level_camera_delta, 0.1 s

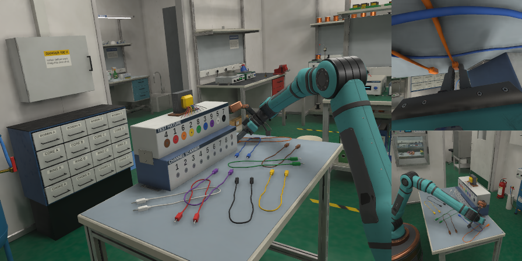R 165 462 1482, -73 67 11, -15 0 -99, 12. Camera 481, -2 26 97, 100 9 0

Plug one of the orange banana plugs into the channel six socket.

R500471500500500500488
